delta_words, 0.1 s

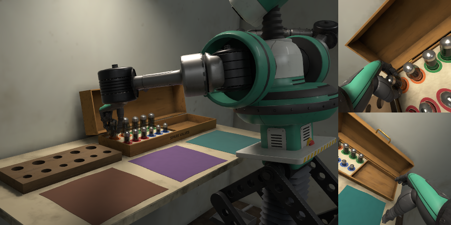R 215 170 1490, 0 100 0, -73 0 68, 96, tips 15 -12 123, 21 106 124, 4 106 125, -13 107 122, -28 104 102. L -213 348 1275, -2 100 1, 76 2 -65, 35, tips 15 -20 124, 24 -71 125, 6 -71 125, -10 -43 56, -22 -42 51. Base. Camera 1209, 0 21 98, 100 -2 0

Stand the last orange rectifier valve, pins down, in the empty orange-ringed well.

L right 1 down 3 close 15t501486497i499507499m500508498r500500500l500500500 B500500500
